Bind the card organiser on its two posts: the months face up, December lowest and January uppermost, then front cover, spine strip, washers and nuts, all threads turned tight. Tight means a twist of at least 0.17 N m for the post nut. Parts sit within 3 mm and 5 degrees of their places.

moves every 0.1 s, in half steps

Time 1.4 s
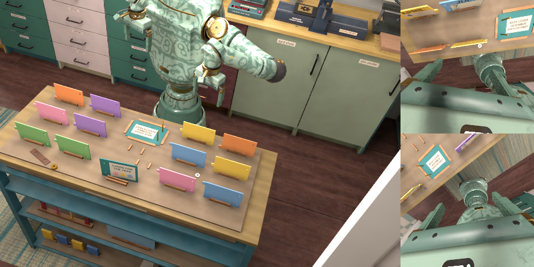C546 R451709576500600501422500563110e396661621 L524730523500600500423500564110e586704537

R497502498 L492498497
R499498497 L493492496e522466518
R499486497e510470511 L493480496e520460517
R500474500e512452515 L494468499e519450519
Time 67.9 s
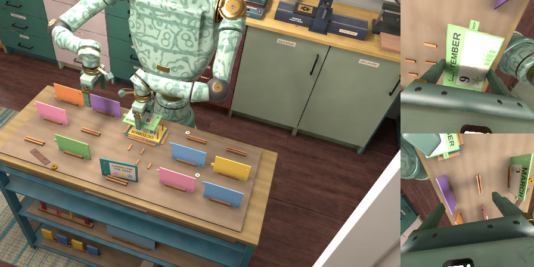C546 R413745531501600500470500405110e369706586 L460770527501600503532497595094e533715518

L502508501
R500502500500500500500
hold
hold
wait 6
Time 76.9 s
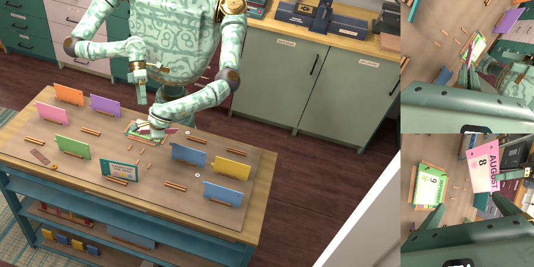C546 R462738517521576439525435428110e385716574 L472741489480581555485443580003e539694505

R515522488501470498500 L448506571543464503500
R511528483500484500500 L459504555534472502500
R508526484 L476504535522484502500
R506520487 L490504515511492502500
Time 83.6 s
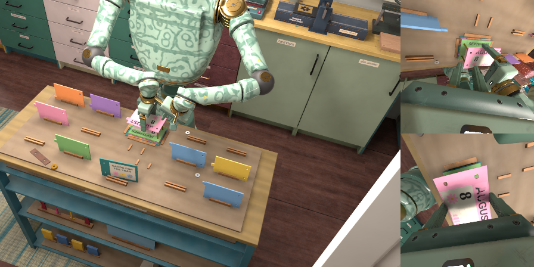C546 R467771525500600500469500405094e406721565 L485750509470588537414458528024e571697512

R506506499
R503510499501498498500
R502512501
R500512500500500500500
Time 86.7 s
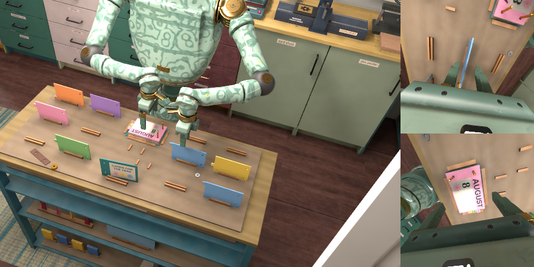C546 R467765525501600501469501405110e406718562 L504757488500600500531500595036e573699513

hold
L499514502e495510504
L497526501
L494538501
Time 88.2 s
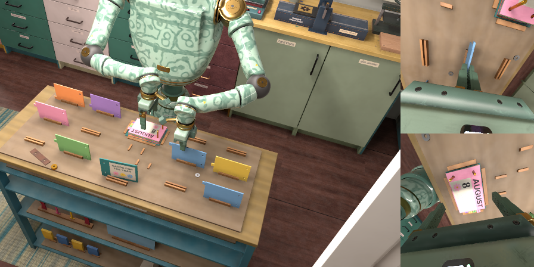C546 R467765525501600501469501405110e406718562 L503767488500600500531500595003e570705516

L500492500
L499476502
L499448502
R500500500497500501500 L499424502
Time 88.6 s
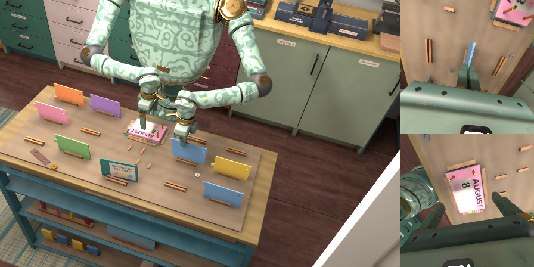C546 R467765525500600501469501405110e406718562 L503758488500600500531500595003e571702514

R497494498492500502500 L493412503504496500500
R493484496485498505500 L484412507512492500500
R490468489471488508500 L468430513522482502500
R485452483458474511500e475492503 L451454519533474504500
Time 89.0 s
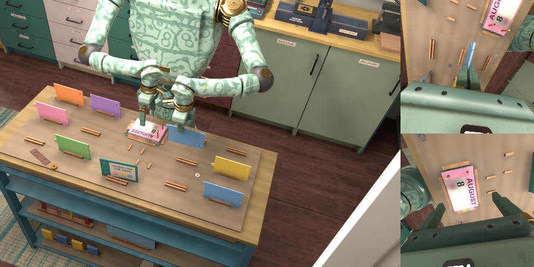C546 R465759523497599483476483404110e403717562 L498742490498599512522489597003e569692509

R484438481448458508500 L433480524543466503500
R485430479443446504500 L422500527550460503500
R488432481446438499500 L415510530553456505500
R495438485455436496500 L414510529553454505500
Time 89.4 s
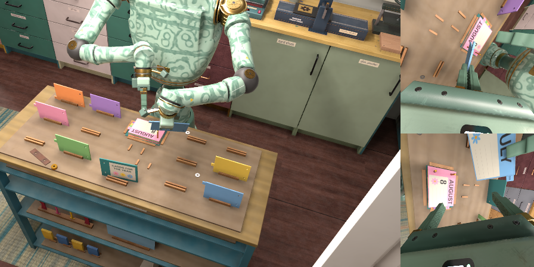C546 R463744519511584447514446417110e392715567 L481741496488588546493453588003e555691505

R501456487468442494500 L416508525551454506500
R505480484482454496500 L422508522546458505500
R509506482492472497500 L437508517539466505500
R510522480498488499500 L455506512528476504500
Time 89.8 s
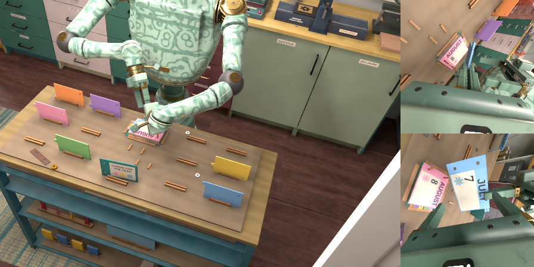C546 R464741515529577443535436432110e381709571 L465742501469568566473427563003e542696506

R510524485 L474504507516486501500
R506520490 L488504504506492501500
L496502502
L499502502502500501500
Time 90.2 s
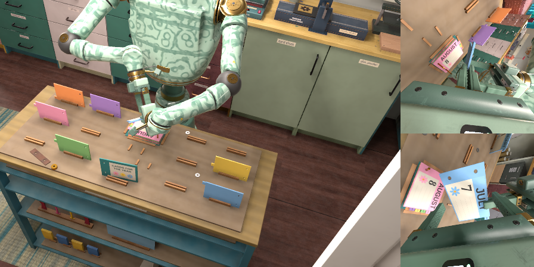C546 R465744513529577443535436432110e383711571 L463742502465565568471424558003e540698507

R502502501 L502502501
hold
hold
L500502500
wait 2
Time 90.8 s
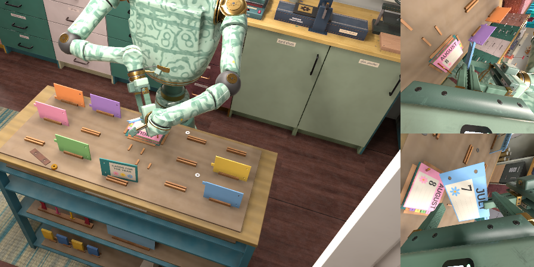C546 R465744513529577443535436432110e383711571 L463742501465564569471423557003e540698507

R505506496500498500500
R510512492501498498500
R512518489501498498500
R513520487
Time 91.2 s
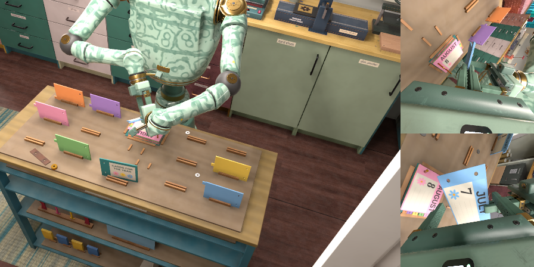C546 R467747511531577444536436432110e384711570 L463742501465564569471423557003e540698507

R511516490
R506510494
hold
hold
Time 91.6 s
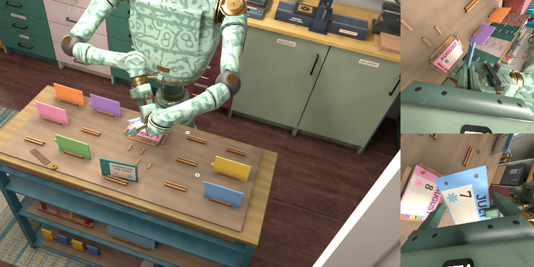C546 R468748510530577444536436432110e386712569 L463742501465564569471423557003e540698507

R499502502500500500484
hold
hold
hold
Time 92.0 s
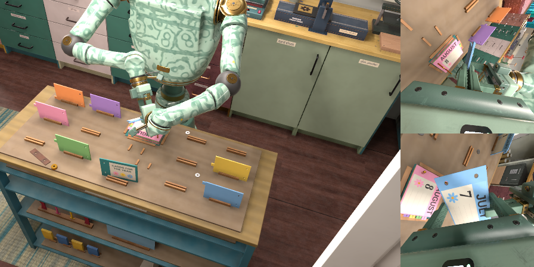C546 R468748510530577444536436432095e386712569 L463742501465564569471423557003e540698507

hold
hold
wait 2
L500502500498500499521
hold
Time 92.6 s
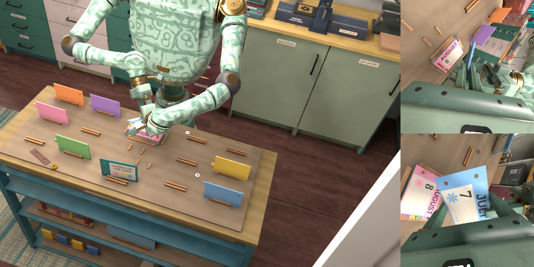C546 R468748510530577444536436432094e386712569 L463742501466565568471424557023e540698507

L502502501500500500500
hold
hold
hold
L504492490
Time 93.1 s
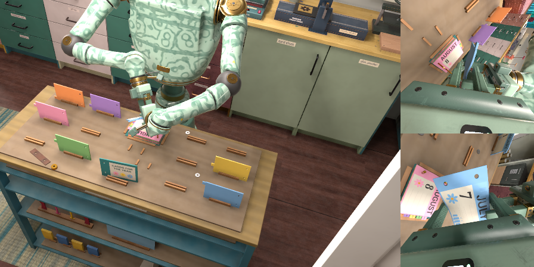C546 R468748510530577444536436432094e386712569 L463742501465564568471423557024e540698507

L510480480
L516472470
L518470467
R500508504506506499500 L513478475
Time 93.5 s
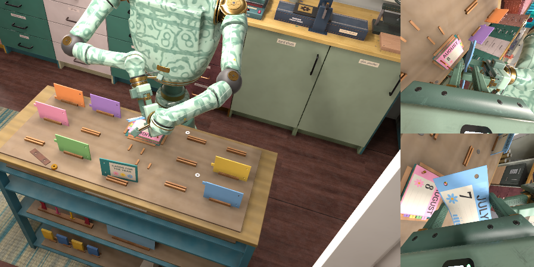C546 R468748510530577444536436432094e386712569 L466736495465564568471423557024e540693505

R496514510512514500500 L505490489
R494522517522524502500 L502498497
R490532524533534504500 L502502501
R487540532540544504500 L504506505499496497500
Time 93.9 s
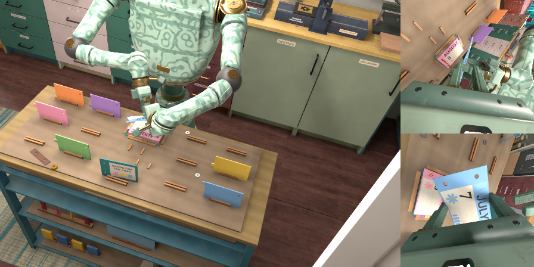C546 R467753513521586453523449417094e390714568 L467735494466564568471424557024e540692504

R487544536545550504500 L509510508497492493500
R487548539546550505500 L517516515496484488500
R489548540546550505500 L525520520496478483500
R491546537542544505500 L531526526495472478500
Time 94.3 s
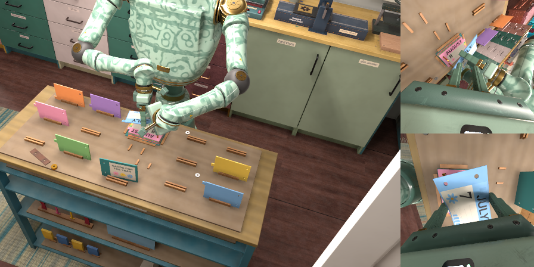C546 R464763521505598481489481402094e397716564 L470738497464569562458428555024e549694505

R494540529533536504500 L536532529494466472500
R495530520522526502500 L538532533494464472500
R497520512513514501500 L538532533494464472500
R499514506506506501500 L538530530494466472500
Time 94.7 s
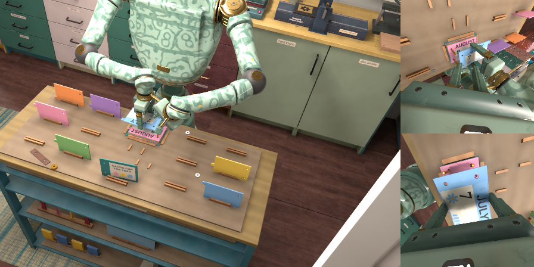C546 R463769526500600499469499405094e400716563 L478745503464580548431443544024e564694508

L535528527494468475500
R499504502 L528524522496474481500
L522518518496482483500
L513510510497490489500
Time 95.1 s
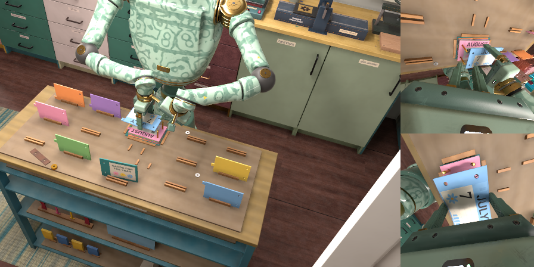C546 R463770526500600500468500405094e401717563 L485749508469587538415456530024e571692509

R500502500 L507506504
hold
hold
hold
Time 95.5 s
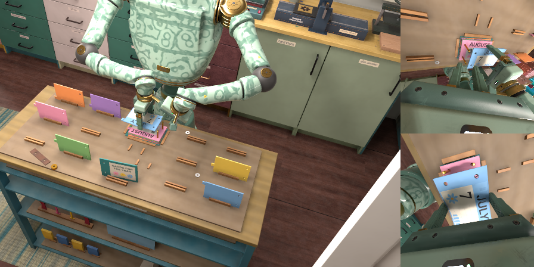C546 R463770526500600500469500405094e401717563 L485750509470588537414458529024e571692509

hold
hold
hold
L499502502500498500500
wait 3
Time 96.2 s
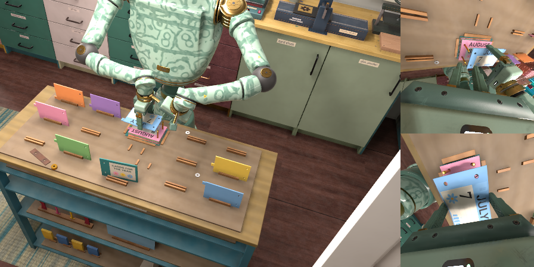C546 R463770526500600500469500405094e401717563 L485750509469588537414458528024e571692509

R506504499
R512504496
R518504494501498498500
R520506494
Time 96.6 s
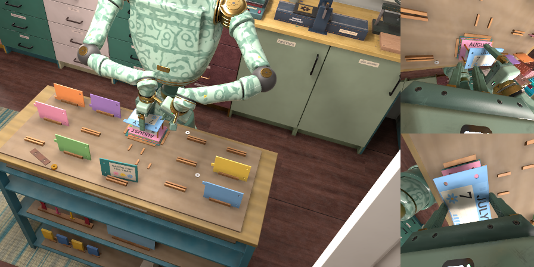C546 R465770525501600500469500405094e403717562 L485750509469588537414458528024e571692509

R514506497
R508506498
R503510499
R500512500
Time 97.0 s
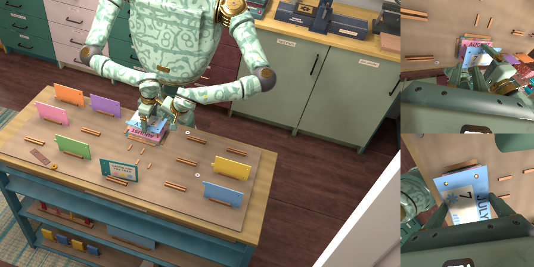C546 R467772525501600500469500405094e405717562 L485750509469588537414458528024e571692509

R499512502
R500510500
R500508500
hold
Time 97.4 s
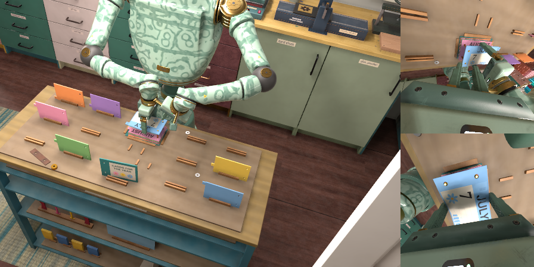C546 R467774525501600500469500405094e405718562 L485750509469588537414458528024e571692509

hold
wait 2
R500508500 L503500499497506501540
R500516500 L508500498494514501540
R499524502 L514498497490526501540
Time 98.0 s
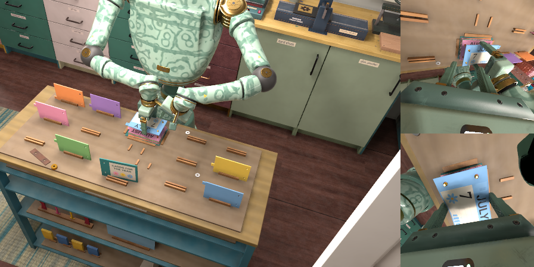C546 R467775525501600500469500405094e406719563 L486750509471588537416458533063e571691509

R499530502 L522498495487536499540
R500528500 L528498494483546501540
R500524500500498500516 L531496491480556502540
R502514501 L535494489477564500540e501494498
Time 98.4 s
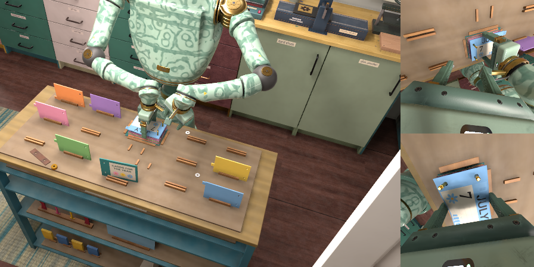C546 R467780525501600500469500405094e407721564 L491749507480592534429463560064e571689509

L538494488474568500540
L539496487473570502528
L537494486474570500500
L537494486476568501500
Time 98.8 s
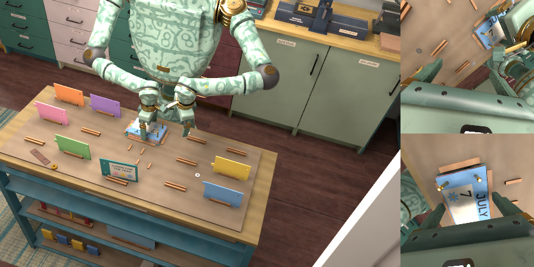C546 R467781525501600500470500405110e407721564 L500747504496598519477480595110e574689509

R500498500 L535496486476564501500
R500484500 L528496489479554499500
R500468500 L522496490484546499500
R499448502 L517498492487534501500
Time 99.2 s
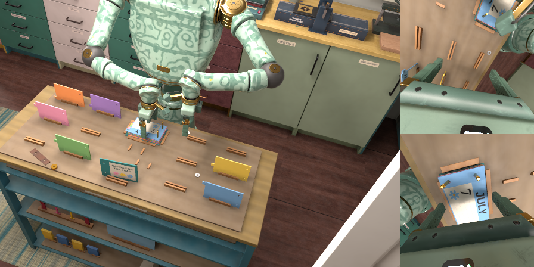C546 R467777525501600500470500405110e406719563 L507745501500600504520496598110e578688511

R497432501 L512500496490522501500
R493422503502500504500 L506500499496512500500
R484422507504502509500 L503502499498504499500
R464444513506500518500
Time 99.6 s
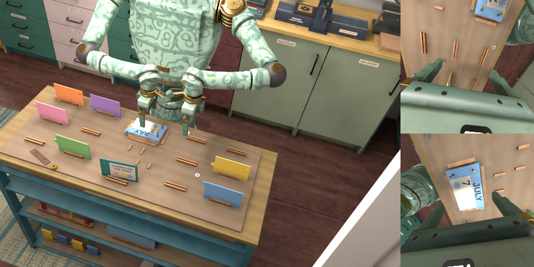C546 R466762525499600501470500405110e402710557 L508745500500600500531500595110e580688512

R441472522509500524500 L500502500
R417490535510500532500
R398498542512500538500
R379500550512500538500e446450504
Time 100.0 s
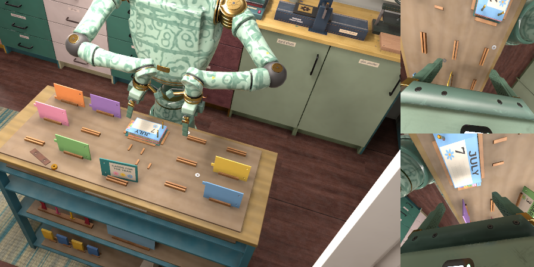C546 R448756532475597507470500405110e395699553 L508745500500600500531500595110e580688512

R366500556512502533500e432458521
R357500559511502528500e416464544
R352502563507500519460e402474573
R351504565503500507460e390486613
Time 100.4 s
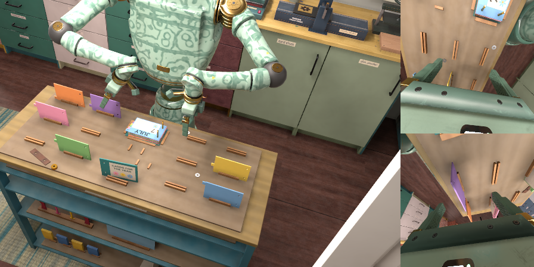C546 R422756543458590513470500405110e376693564 L508745500500600500531500595110e580688512

R354506564500500496460e391492649
R363506561496500483466
R371508559493502474500
R386508554491500469500
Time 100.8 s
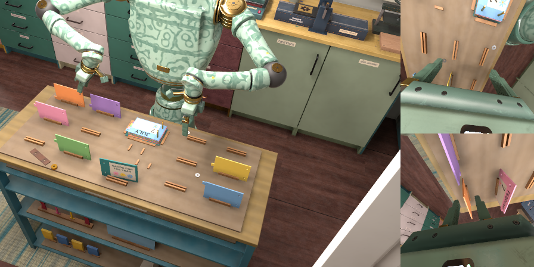C546 R388757558469595511469500405036e355689601 L508745500500600500531500595110e580688512

R401506545489498465500
R421504536489498465500
R438502527489500469500
R459502517490500478500
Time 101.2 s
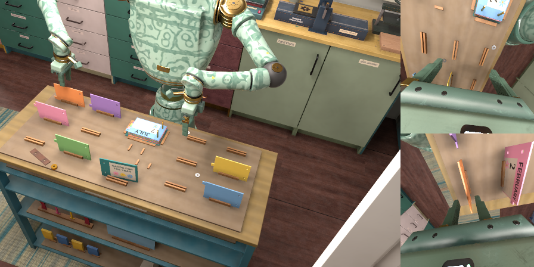C546 R372757565491600503470501405036e352675627 L508745500500600500531500595110e580688512

R478502510495500485500
R491502504
hold
hold
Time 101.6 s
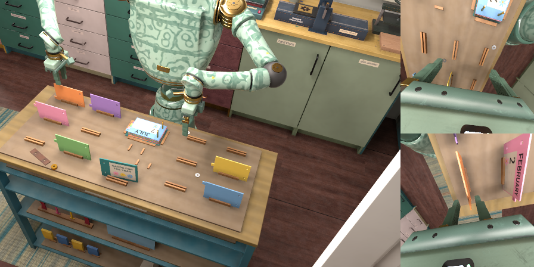C546 R367757567500600500469500405036e352672630 L508745500500600500531500595110e580688512

R502514501
R501526498
R501538498
R501544498
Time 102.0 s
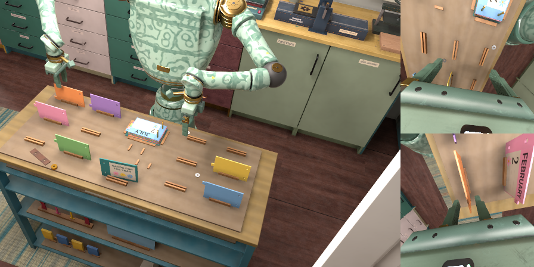C546 R367761567500600500469500405036e352674628 L508745500500600500531500595110e580688512

R501536498
R500524500500500500464
hold
hold
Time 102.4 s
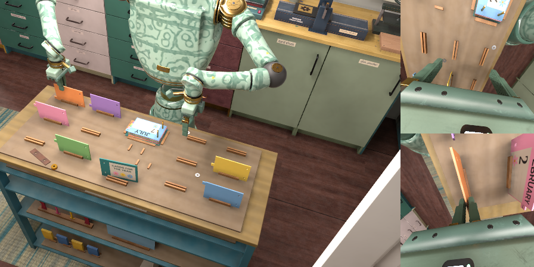C546 R367767566500600500469500405003e352677627 L508745500500600500531500595110e580688512

hold
hold
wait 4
R500490500
R500472500
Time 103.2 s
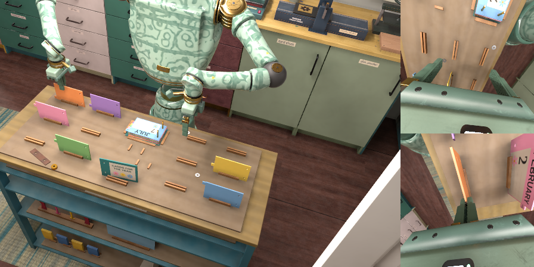C546 R367766566500600500469500405003e352676627 L508745500500600500531500595110e580688512

R500444500
R502422501500502500500
R509412496501504498500
R520414487505506496500
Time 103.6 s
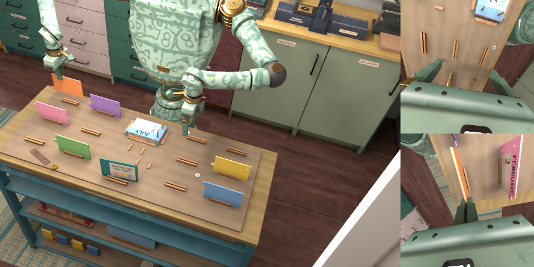C546 R368750566500600500468500405003e352670631 L508745500500600500531500595110e580688512

R540432473511510490500
R560456460516516486500
R582482448521522482500e495542405
R600502435525526478500 L496502502499502502500
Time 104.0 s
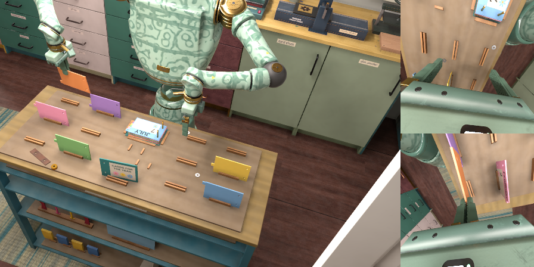C546 R378739560508599508460511409003e351675619 L508745500500600500531500595110e580688512

R616508424528530475500 L477500507491512504500
R626510418529532473500 L453498511480526509500
R630510416530534474500 L422492520467542515500
R634508414531536472500 L393488528457554523500
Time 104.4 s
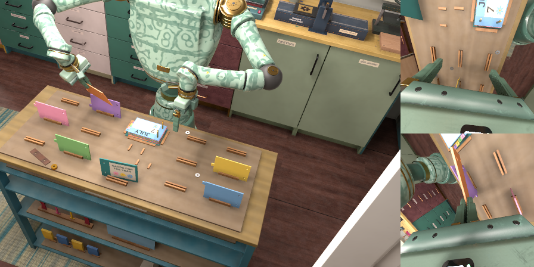C546 R407741541533590528444543429003e357686590 L498744502492599486548516586110e575691511

R631506414530534471500 L375484535456562534500
R622506418528534475500 L369484541458564540500
R609506427524530477500 L382488535466556540500
R597506435520526479500 L396496527476548535500
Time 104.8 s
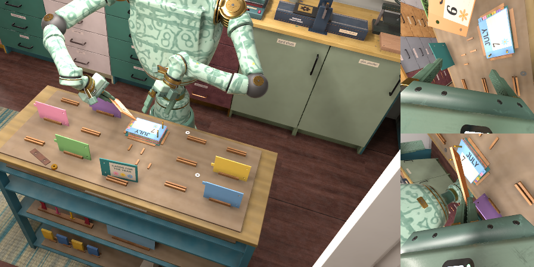C546 R431741525554576536440565452003e372693568 L474740509461587469569550553110e566703513

R574506449517522485500 L426512513486530522500
R552506462512518489500 L454522502493514512500
R531506477507512493500 L474522496
R514504490 L487520494
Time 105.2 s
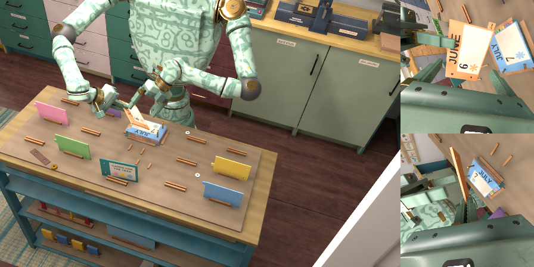C546 R446742514567565536443576470003e382696560 L459743511443577471569564534110e562708515

L495512497
R500502500
hold
hold
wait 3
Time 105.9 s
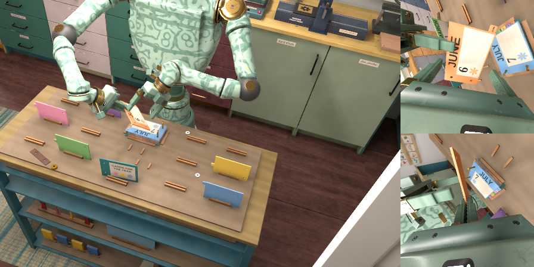C546 R446742514568565535443576470003e382696560 L458744511443577471569564534110e561708515

L492506497501502503500
L485512498
L480516497501502503500
L479518496500502504500
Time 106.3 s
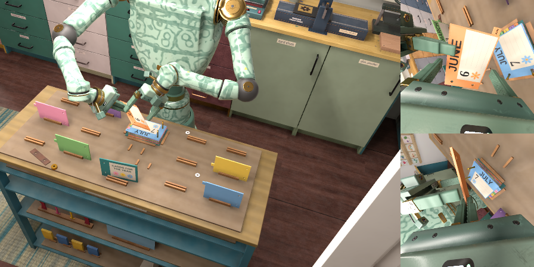C546 R446742514568565535443576470003e382696560 L455746510442576472568565534110e560710515

L486516496
L492510497
L496506500
hold
